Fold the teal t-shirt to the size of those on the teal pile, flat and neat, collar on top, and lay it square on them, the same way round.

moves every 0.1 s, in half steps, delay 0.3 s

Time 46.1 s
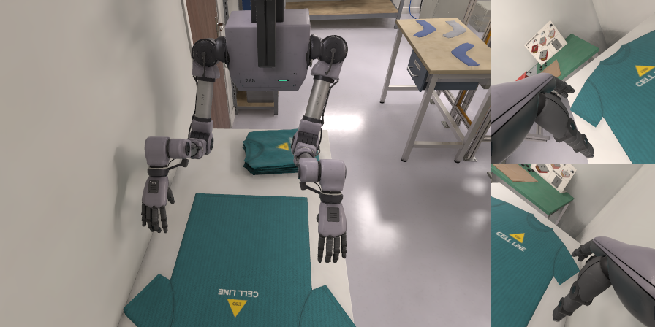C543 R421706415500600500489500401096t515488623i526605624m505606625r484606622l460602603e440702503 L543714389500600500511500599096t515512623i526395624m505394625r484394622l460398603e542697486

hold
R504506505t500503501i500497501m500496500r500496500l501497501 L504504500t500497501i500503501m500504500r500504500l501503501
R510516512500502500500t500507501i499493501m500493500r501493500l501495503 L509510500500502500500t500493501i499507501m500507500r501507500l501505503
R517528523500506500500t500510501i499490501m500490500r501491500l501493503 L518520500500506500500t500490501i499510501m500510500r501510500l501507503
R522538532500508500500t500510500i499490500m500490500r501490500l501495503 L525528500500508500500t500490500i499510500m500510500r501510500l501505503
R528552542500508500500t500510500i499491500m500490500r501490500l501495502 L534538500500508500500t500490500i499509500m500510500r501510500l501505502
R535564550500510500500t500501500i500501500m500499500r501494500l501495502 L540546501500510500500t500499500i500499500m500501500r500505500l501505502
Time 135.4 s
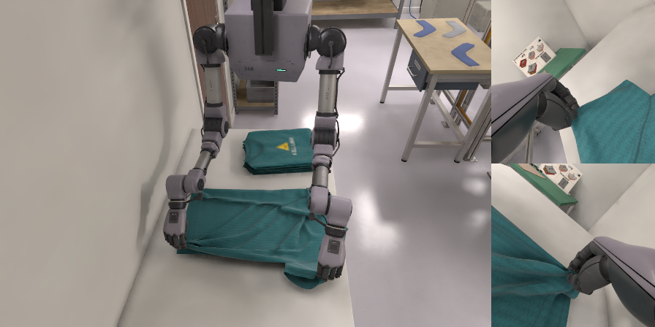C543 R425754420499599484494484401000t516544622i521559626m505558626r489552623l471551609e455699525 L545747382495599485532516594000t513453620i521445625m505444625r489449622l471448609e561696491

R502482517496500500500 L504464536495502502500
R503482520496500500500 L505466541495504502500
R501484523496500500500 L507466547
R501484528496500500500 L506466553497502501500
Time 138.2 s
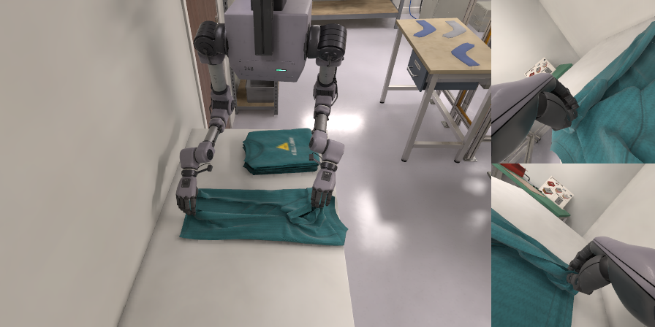C543 R429755459498594466495466406000t516544622i522559627m505558626r489552623l471551609e459701571 L552751459486594469539534586000t513453620i521445625m505444625r489449622l471448609e575690570

hold
R500500500t506536477
hold
hold
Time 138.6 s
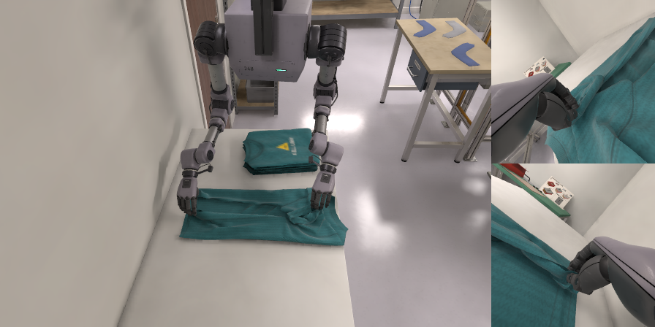C543 R429757460499594465494465406000t516544622i522559627m505558626r489552623l471551609e459701572 L553755461486594469539534586000t513453620i521445625m505444625r489449622l471448609e575690571

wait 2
R500502500502500501500 L499502502
R501504503 L500504504
R502506505504500500500 L500506509503500499500
R501508507504500500500 L499506511504500497500
R500508509506500501500 L498508512504500497500
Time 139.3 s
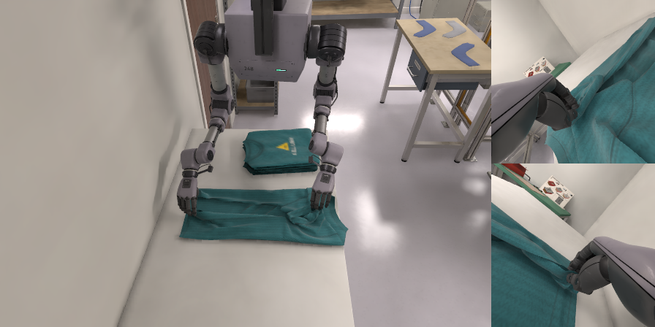C543 R429757460498594466495466406000t516544622i522559627m505558626r489552623l471551609e459701572 L552755461486594469539533586000t513453620i521445625m505444625r489449622l471448609e575690571

R499510511507500499500 L498508512505500498500
R502510510507500499500 L500508513506500497500
R501510507506500501500 L499506511505502498500
R502508505504500500500 L498506508503502499500
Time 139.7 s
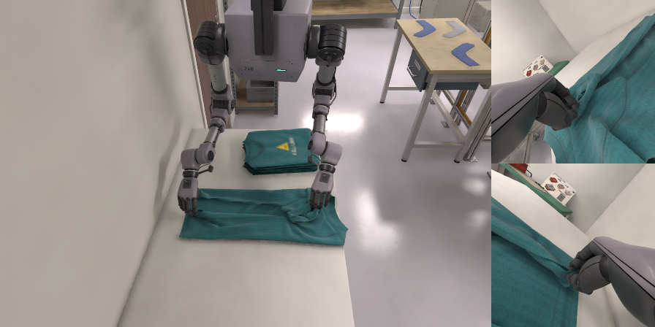C543 R429759462498595470495470405000t516544622i522559627m505558626r489552623l471551609e460701572 L552757463488595472539531587000t513453620i521445625m505444625r489449622l471448609e574690572

R502504505504500500500 L501504507503500499500
hold
hold
hold
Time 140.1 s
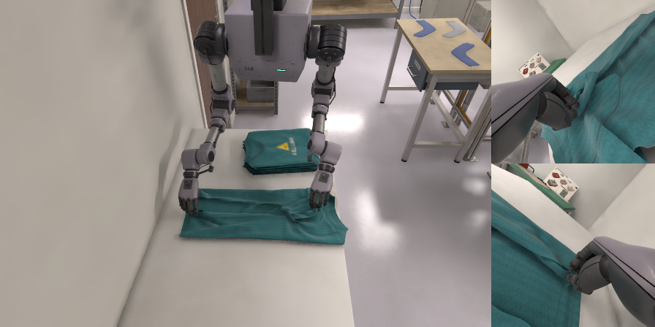C543 R430761464498596474494474404000t516544622i522559627m505558626r489552623l471551609e460701572 L552758465489596475540527587000t513452620i521445625m505444625r489449622l471448609e573689573

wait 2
Rt505533481i498474488m500487494r500499499l500501500 Lt507472483i498520491m500511495l500499500
Rt502517492i499485493m500493496r500503499l499505500 Lt505487494i499510496m500504498r500495500l499495500
Rt500496501i500497498m500501499r499508499l499507500 Lt503507502i500498500m500497500r499491500l498492500
Rt499488502i500502499m500503499r499508499l498509500 Lt502515504i501494501m500495501r499491500l499495500
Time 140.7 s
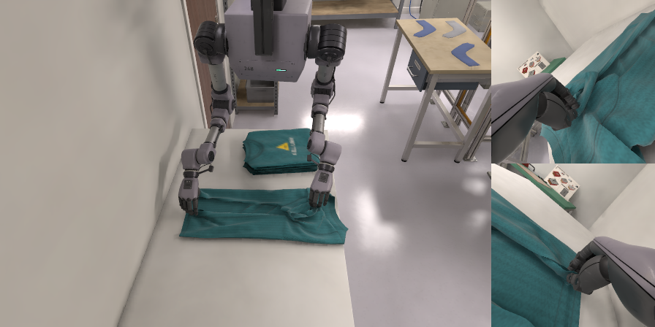C543 R429761464498597475495474403000t516544622i522559627m505558626r489552623l471551609e460701572 L552758466489596476540527588000t513453620i521445625m505444625r489449622l471448609e573689573

Rt499487502m500503499r499507500 Lt502516504i501494500m500496500l499494500
Rt499490502i500503500l499504500
Rt500497501i500501500r500501500 Lt500503500i500499500m500499500r500499500
Rt500501500
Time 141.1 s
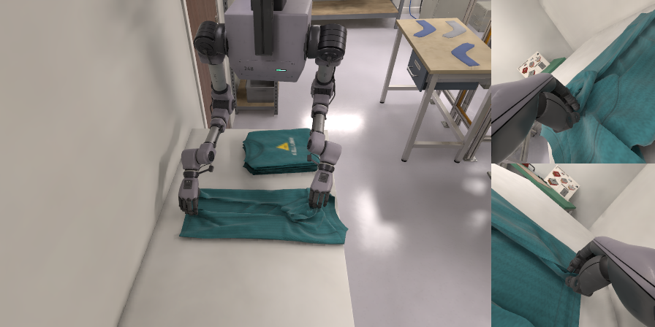C543 R429761464498597475495474403008t515536624i522560625m505560625r488560621l469560609e460701572 L552758466489596476540527588008t515463623i522441625m505440625r488440622l469441609e573689573

Rt500499499i500503500m500503500r500503500l499503500 Lt500502500i500498500m500497500r500497500l499497500
Rt500498500
Lm500498500
Lr500499500
Rt500498500i500502500m500502500r500502500l499503500 Lt500502500i500497500m500498500r500497500l500498500
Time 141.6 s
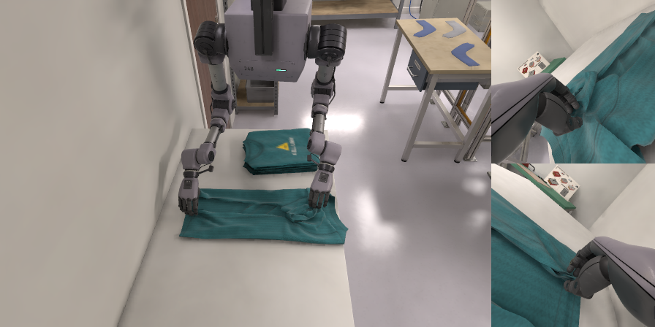C543 R429761464498597475495474403016t515531624i522562625m505563625r488562621l469563609e460701572 L552758466489596476540527588016t515469624i522438625m505437625r488438622l469437609e573689573

hold
Rl500502500
Ll500499500
R500502500 L499502502501500498500
R501502503505500498500 L500502504504502497500
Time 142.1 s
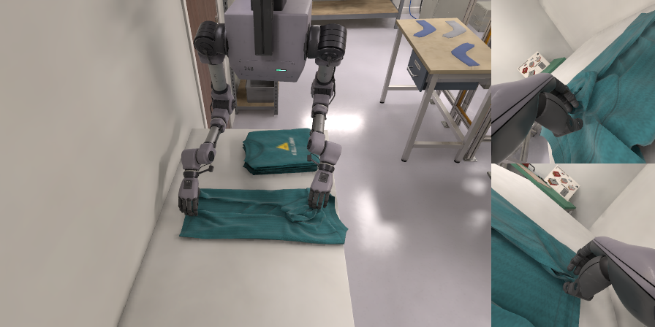C543 R429761464498597475495474403024t515528625i522566625m505566625r487566622l468568609e460701572 L552758466489596476540527588024t515472625i522434625m505434625r487433622l468433609e573689573

R500502504510500498500 L499502506507504495500
R500502504512500499500 L499502506509506496500
R501504507513500500500 L498504508511506497500
R502504510514500499500 L501502512512506495500
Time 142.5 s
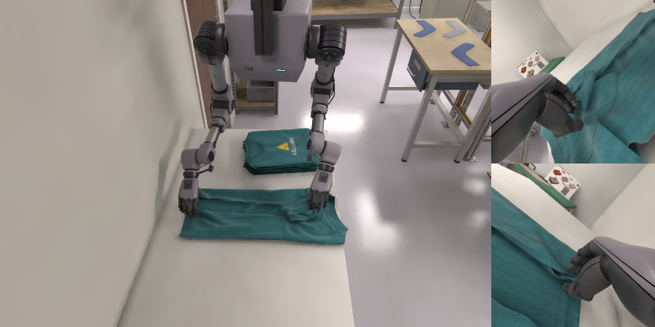C543 R429761465499597477494477403024t515527625i522566625m505566625r487567622l468568609e460701572 L552759467490597478541524588024t515472625i522433625m505434625r487433622l468433609e572689573

R502502510514500499500 L501502512513506493500
R501502512516500499500 L500502513514508491500
R501502514517500498500 L499502515513510493500
R501500516516500499500 L500500521513512493500
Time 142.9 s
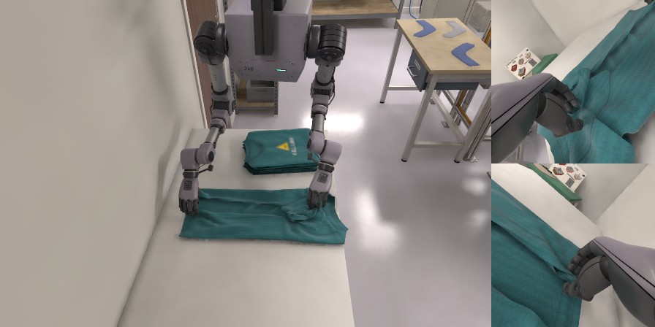C543 R430762467499599487494487401024t515527625i522566625m505566625r487567622l468568609e460701570 L552759469493599486546516588024t515472625i522433625m505434625r487433622l468433609e572690572

R501498519516500499500 L503498524513512493500
R504496522514498499500 L504496527511514492500
R503492524512496499500 L506492528510514494500
R502486522509496500500 L505488525507514495500
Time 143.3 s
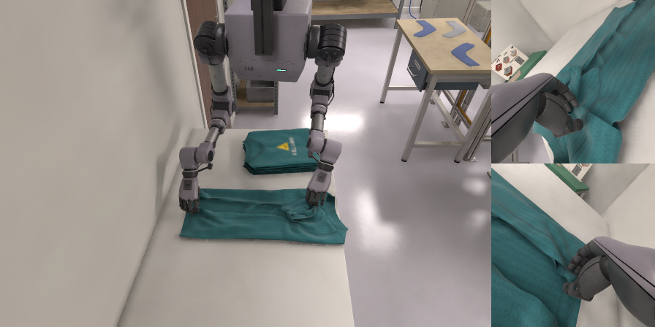C543 R430762470500600499494499400024t515527625i522566625m505566625r487567622l468568609e460702569 L552760473498600496553505585024t515472625i522433625m505434625r487433622l468433609e571690572

R503470515503494499500 L506474514504512497500
R505446507496490500500 L506454497499508502500
R505428503491488500500 L504436484498506504500
R507416499491486500500 L504426475496504503500
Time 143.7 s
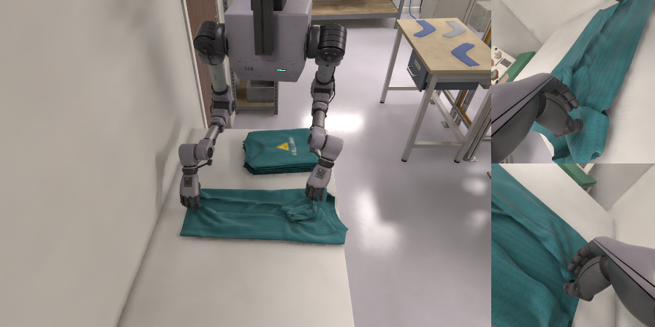C543 R431760475500600506497506400024t515527625i522566625m505566625r487567622l468568609e460701570 L554758479502600502562497579024t515472625i522433625m505434625r487433622l468433609e573689573

R507418495494486499500t500497500i500503500m500503500r500503500l499503500 L503426465496504503500t500504500i500497500m500497500r500497500l499497500
R508428489498488499500t500496500i500504500m500504500r500504500 L499434459i500496500m500496500r500496500l499496500
R509438478500490500500t500497500i500503500m500502500r500503500 L499440450i500498500m500497500r500498500l499498500
R508444472500490500500t500496500i500504500m500504500r500504500l499504500 L498446444t500504500i500496500m500496500r500496500l499496500
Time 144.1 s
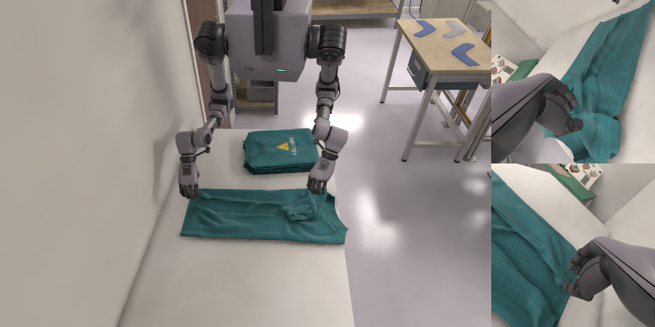C543 R432744476500600500506500400024t515527625i522566625m505567625r487567622l468568609e459701574 L555743475501600500565500576024t515473625i522433625m505433625r487433622l468432609e578689573

R509450471501490498500i500502500m500502500r500502500l499502500 L498450444502502501500t500502500i500498500m500498500r500498500l500498500
R509458471501492498500t501495500i500505500m500505500r500505500l499505500 L496458448t500505500i500495500m500495500r500495500l499495500
R510466473500494500500t501498500i500502500m500502500r500502500l500502500 L496464452t500502500i500498500m500498500r500498500l500498500
R508472477500496500500t500496500i500504500m500505500r500504500l499504500 L497468455t500505500i500496500m500496500r500496500l499496500
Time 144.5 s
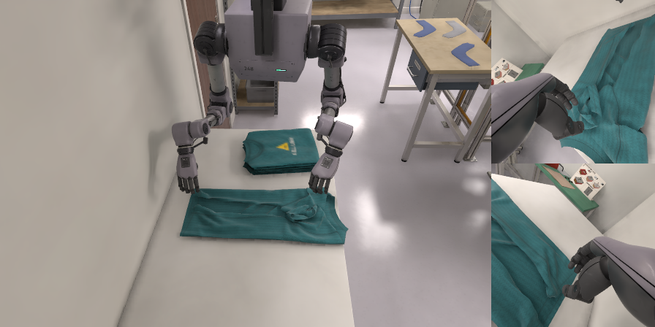C543 R434730471500600500514500401034t514523625i523571625m505571625r487572622l467572609e458702568 L554731464500600499565500576034t515478625i523428625m505428625r487428622l467428609e583694562

R507476479500496500500t500493500i501506500m500507500r499506500l499506500 L496472460t500507500i501494500m500494500r499494500l499494500
R506478480500496500500t500492500i501507500m500507500r499507500l499506500 L495478466t500508500i501493500m500493500r499493500l499494500
R504484484500496500500l499505500 L498484474m500495500l499495500
R502492492m500502500
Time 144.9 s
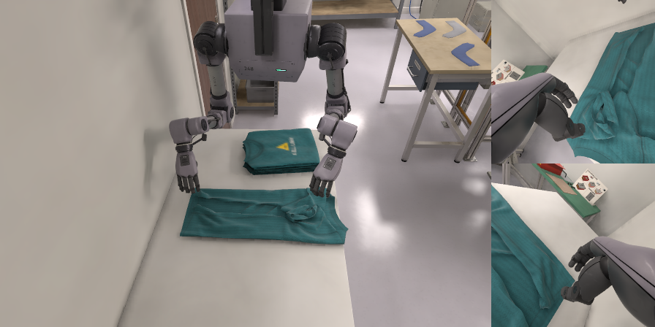C543 R436723466500600500518500402043t515518625i523576625m505576625r487576622l466577609e459703559 L553723454500600500566500575043t515482625i523424625m505424625r487424622l466423609e585698548

Ri500501500r500501500l500501500 L501498498
hold
hold
hold
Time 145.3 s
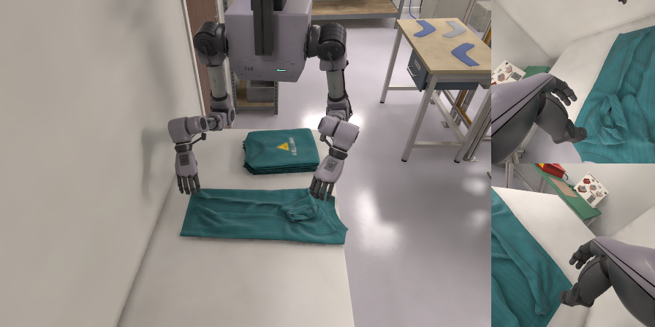C543 R436721463500600500520500402055t515512625i524582625m505582625r486582622l464583609e460703553 L553721450500600500566500575055t515488625i524418625m505418625r486418622l464417609e585700541

hold
R498502499
hold
hold
hold
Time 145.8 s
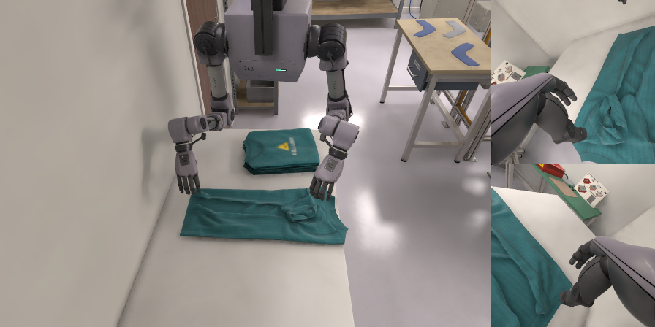C543 R436721463500600500520500402056t515511625i524582625m505582625r486582622l464583609e460703553 L553720450500600500566500575056t515489625i524418625m505418625r486418622l464417609e586700541

B500501499
B499504496
B496508493
R503500499 B494513488
B492518484
B490522480
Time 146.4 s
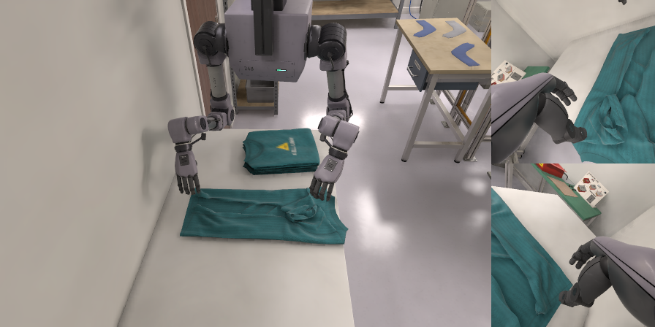C543 R436721463500600500520500402056t515511625i524582625m505582625r486582622l464583609e460703554 L553721450500600500566500575056t515489625i524418625m505418625r486418622l464417609e586700541

B488526477
B486530473
B484535469
B482539465
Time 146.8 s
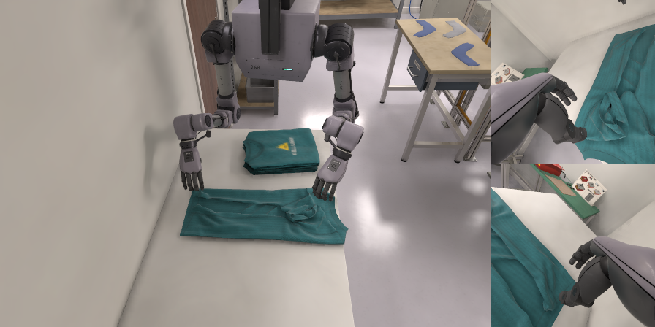C543 R440721468500600499515500401056t515511625i524582625m505582625r486582622l464583609e468703557 L556720450500600500570500572056t515489625i524418625m505418625r486418622l464417609e593700539

B481542462
L500500500 B480545459
B479549456
B478552453
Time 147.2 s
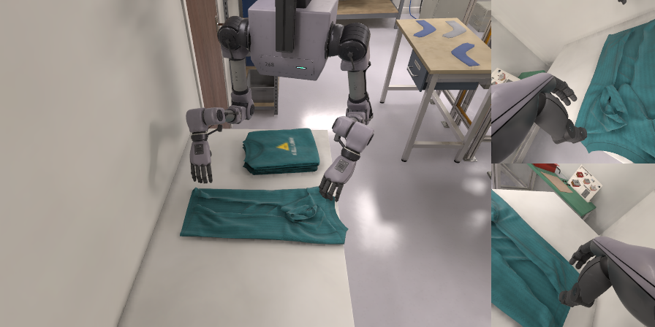C543 R449721478500600499506499400056t515511625i524582625m505582625r486582622l464583609e485703564 L563721449500600500576500565056t515489625i524418625m505418625r486418622l464417609e608700534

B476555451
B475557449
B474561445
B474563443
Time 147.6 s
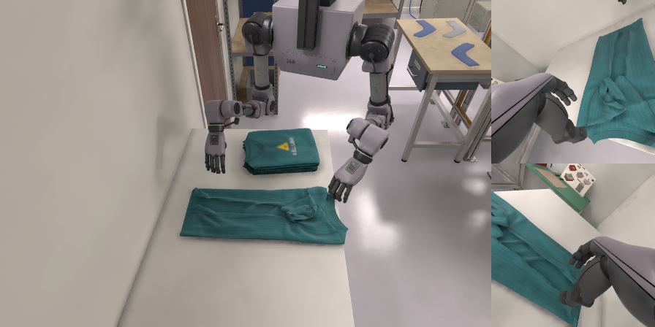C543 R463721491500600499493499400056t515511625i524582625m505582625r486582622l464583609e510703572 L572721447500600500584500555056t515489625i524418625m505418625r486418622l464417609e627700526

B473565442
B471567440
B471568439
B471568440
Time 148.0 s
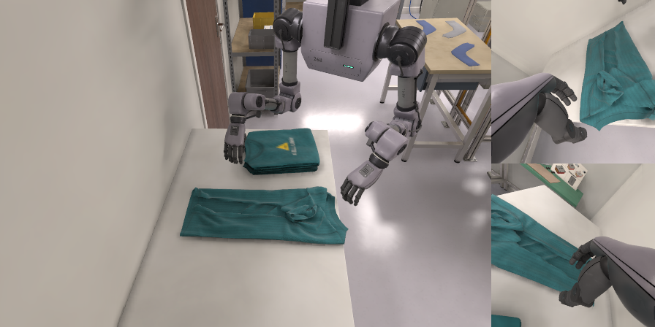C543 R482721503500600499477499403056t515511625i524582625m505582625r486582622l464583609e541703576 L583721443500600500591500541056t515489625i524418625m505418625r486418622l464417609e650700512

B471571437
B471570437
B471569438
B471569439
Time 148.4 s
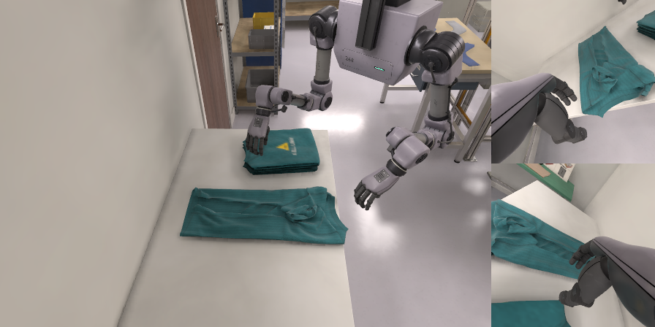C543 R505721514500600500460499408056t515511625i524582625m505582625r486582622l464583609e577703575 L594721436500600500597500523056t515489625i524418625m505418625r486418622l464417609e672700492

B471570438
B471569438
B471569438
B472567440
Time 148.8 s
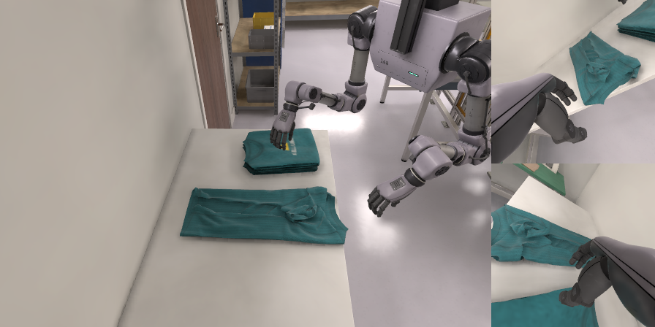C543 R531721520500600500444499417056t515511625i524582625m505582625r486582622l464583609e613703566 L604721427500600500600500505056t515489625i524418625m505418625r486418622l464417609e691700467

B472565442
B473562444
B474560446
B475558448
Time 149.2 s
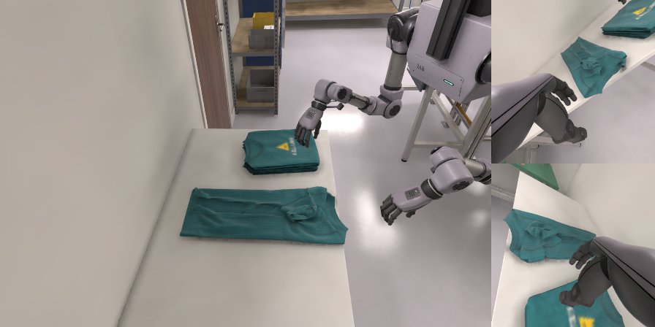C543 R558721521500600500429499429056t515511625i524582625m505582625r486582622l464583609e646703552 L612721417500600500599500486056t515489625i524418625m505418625r486418622l464417609e705700440

B476555450
B478552453
B479549457
B480545459
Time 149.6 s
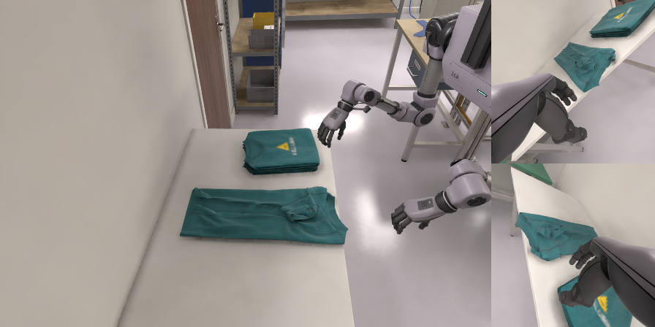C543 R581721518500600500419499442056t515511625i524582625m505582625r486582622l464583609e673703534 L617721406500600500596500470056t515489625i524418625m505418625r486418622l464417609e713700414

B481542461
B483538465
B484535469
B486530473
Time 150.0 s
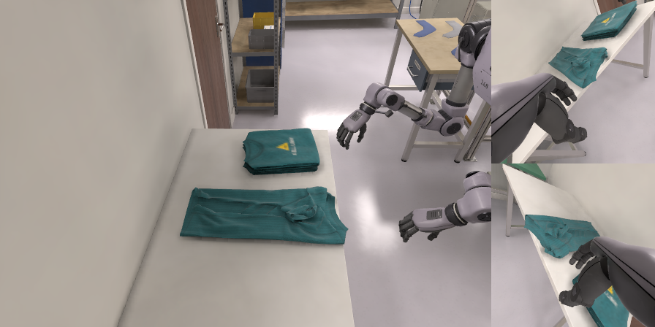C543 R599721513499600500412499453056t515511625i524582625m505582625r486582622l464583609e693703516 L620721397500600500591500458056t515489625i524418625m505418625r486418622l464417609e716700392

B488526476
B490522480
B492518484
B494513488
